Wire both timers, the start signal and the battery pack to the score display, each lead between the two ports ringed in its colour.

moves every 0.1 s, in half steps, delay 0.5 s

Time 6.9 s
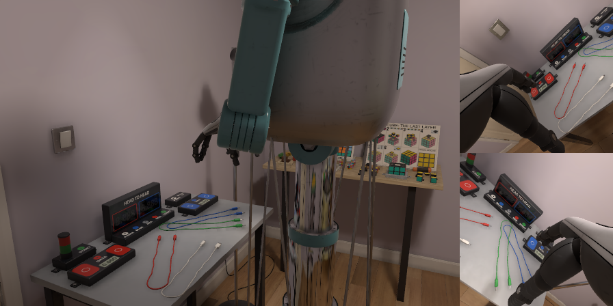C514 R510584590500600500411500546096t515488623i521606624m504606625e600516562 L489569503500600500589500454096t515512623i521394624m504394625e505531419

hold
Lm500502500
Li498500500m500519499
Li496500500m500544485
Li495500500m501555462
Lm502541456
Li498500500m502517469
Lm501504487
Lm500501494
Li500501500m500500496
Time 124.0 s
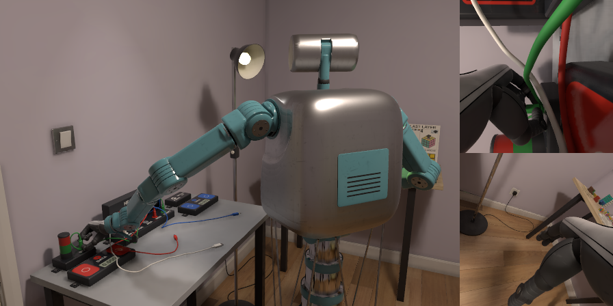C514 R625670650500600500462500593096t515488623i521606624m504606625e674602570 L364659548433564462563522426001t515465606i518443609m507455562e452583513

L497498499489502490500t504487493i503515491
Lt503488494i502513492
Lt503489494i502512493
hold
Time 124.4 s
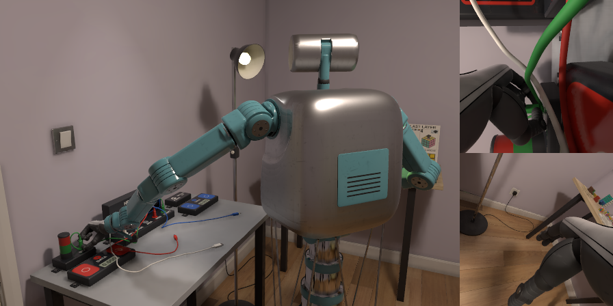C514 R625670650500600500462500593096t515488623i521606624m504606625e674602570 L364659548435565460564518425001t515465606i519443609m507455562e451582513

Lt502490495i501511494
Lt502493497i501508496
Lt500497499i500503499
L499500498500498500500t500501500i500499500
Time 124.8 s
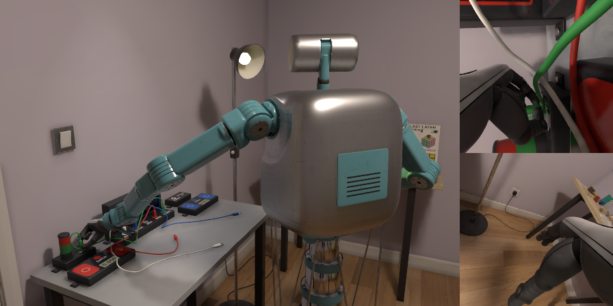C514 R625670650500600500462500593096t515488623i521606624m504606625e674602570 L364659548438566457564510424001t516465607i519443609m507455562e450581514

hold
Lt500502500i500498500
Lt500503500i500498500
Lt500506500i499493499m500500502
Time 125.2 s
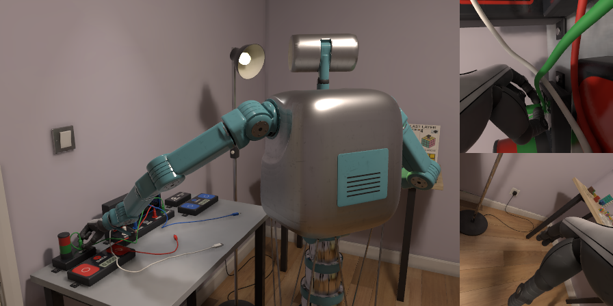C514 R625670650500600500462500593096t515488623i521606624m504606625e674602570 L364658548438566457564510424001t516465607i520443609m507455562e450581514

Lt501504500m500501506
Lt501501500i499496499m500501508
Lm500501507
Li499501500m499500506
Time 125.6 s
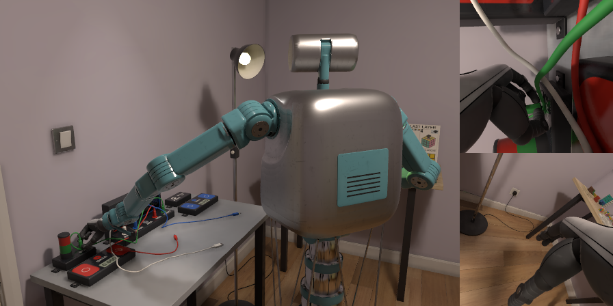C514 R625670650500600500462500593096t515488623i521606624m504606625e674602570 L364658548439566456565510424005t516468607i520441609m507455562e450581514

Li499501500m499500504
Lm499500504
Lm500499504
L499500498
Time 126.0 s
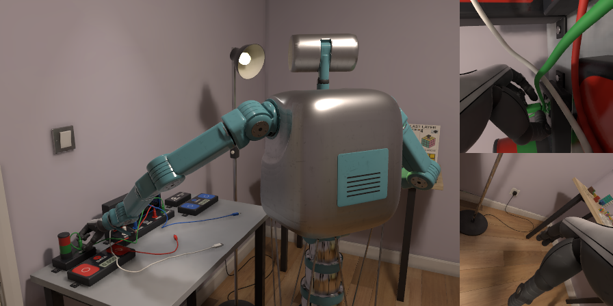C514 R625670650500600500462500593096t515488623i521606624m504606625e674602570 L364658548439566456565510424010t517471607i519435608m507457570e450581514

L499498498
L498490497500502500500
L496482498497506499500
L499478498496516498500
L500476500496524498500
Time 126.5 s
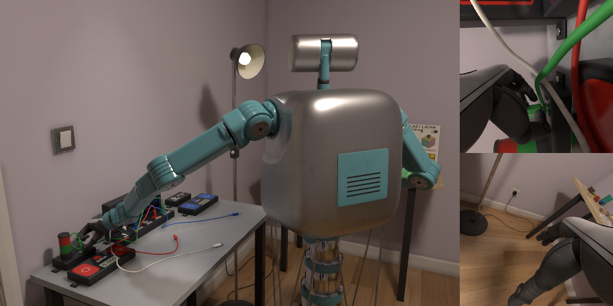C514 R625670650500600500462500593096t515488623i521606624m504606625e674602570 L364658548438566456564510424009t517470607i518436608m506457574e450581514

L499478498495528499500m500500499
L497482499495528499500
L497486499495530499500m500500498
L496488500495530499500
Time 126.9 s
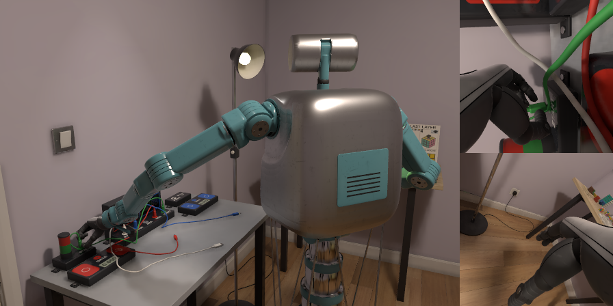C514 R625670650500600500462500593096t515488623i521606624m504606625e674602570 L364655548436565459560508420009t517470607i518436608m506456576e449577510

L497494499493530497500
L498498497493526497500
L501500497497516499500
hold
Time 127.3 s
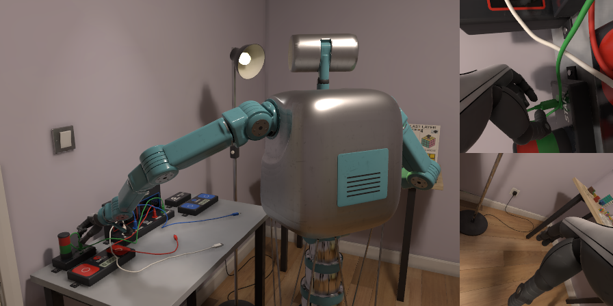C514 R625670650500600500462500593096t515488623i521606624m504606625e674602570 L363651548429564471542504409009t517470607i518436608m506456575e447572504

L500500500500500500500
hold
hold
L500504500t500497500i500503500
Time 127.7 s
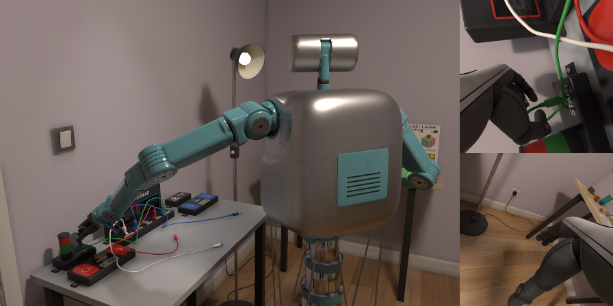C514 R625670650500600500462500593096t515488623i521606624m504606625e674602570 L363650548426564481525500403009t517470607i518436608m506456574e447571502

L500508500t500495500i500505500
L500508500i500505500
Li501506500
Li501506500
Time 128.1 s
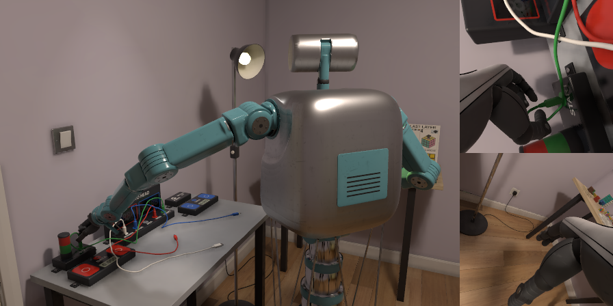C514 R625670650500600500462500593096t515488623i521606624m504606625e674602570 L363650548426564481525500403009t517470607i518436608m506456574e447571502

Lt500498500i501506500
Li500506499
Lt500497499i500501499
Lt501496497i501506496
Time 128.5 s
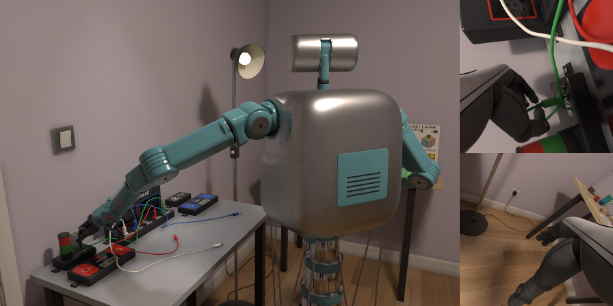C514 R625670650500600500462500593096t515488623i521606624m504606625e674602570 L362651548426564481525500403002t517466607i518441608m506456574e448572502

Lt502486491i503515490m500500497
Lt502485490i503517489
Lt502489494i503513493m500500497
Lt502487493i503514491m500500497
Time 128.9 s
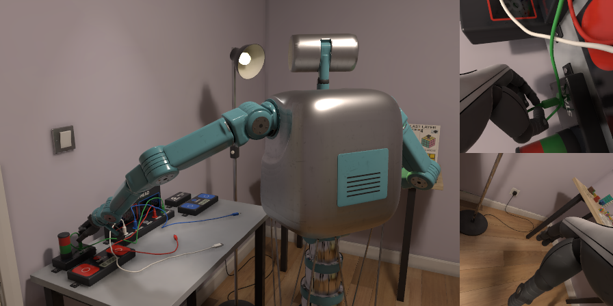C514 R625670650500600500462500593096t515488623i521606624m504606625e674602570 L363651548426564481525500403000t517464607i519446609m506456574e448572502

Lt502484491i504516489m500500497
Lt502484490i504517488m500500497
L500500500500498500500t502483489i504518487m500500497
L498500501500486500500t502481488i504519486m500500497
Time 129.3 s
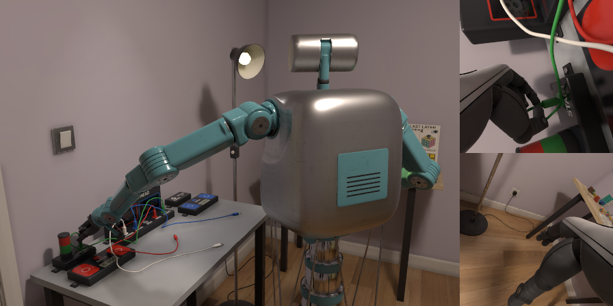C514 R625670650500600500462500593096t515488623i521606624m504606625e674602570 L362651548426564481525500403000t518463606i519447608m506456571e448572502

L498500501500474500500t503479486i505521484m500500497
L499500498500466500500t504477484i506523481m500500497
L499500498500464500500t504476483m500499498
L500500500500462500500m500499498e496504533
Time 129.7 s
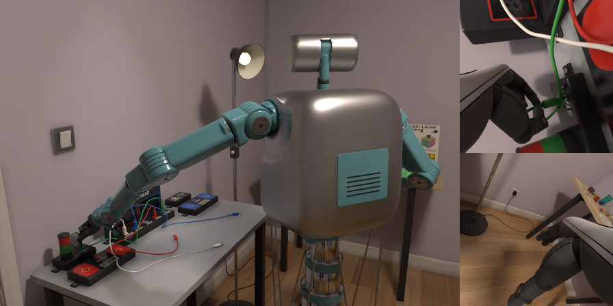C514 R625670650500600500462500593096t515488623i521606624m504606625e674602570 L363651548426564481525500403000t518463606i519447609m506456567e448572502

L500500500500462500500i506523480
L500500500499464498500
L500502500499470498500t504475482i506524479
L500502500500482500500t504475481i506524478
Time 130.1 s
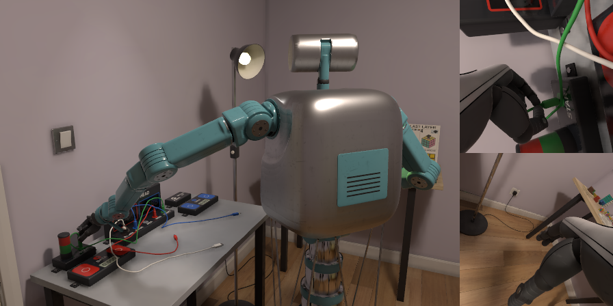C514 R625670650500600500462500593096t515488623i521606624m504606625e674602570 L362651548432564465546501411000t518463607i519447609m506456564e447571507

Lt504474481
Li507525478
L502502499500500500500
hold
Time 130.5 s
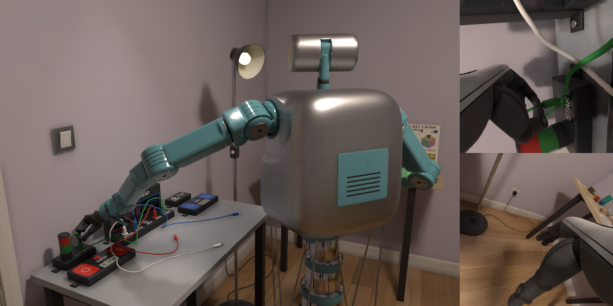C514 R625670650500600500462500593096t515488623i521606624m504606625e674602570 L363651547444565448568500426000t518463607i519447609m506455562e447574514

L500502500
hold
L501508502
L502514503
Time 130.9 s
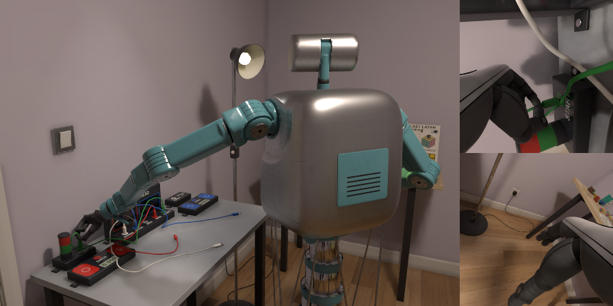C514 R625670650500600500462500593096t515488623i521606624m504606625e674602570 L363651547445564447570500429000t518462607i519447610m506455562e447574515

L505520504
L506526506
L507532508
L510536508
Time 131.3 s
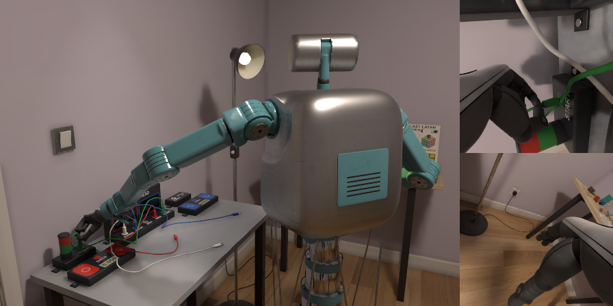C514 R625670650500600500462500593096t515488623i521606624m504606625e674602570 L363651547445564446570500429000t518462607i519447610m506455562e447574515

hold
L509536507
hold
hold
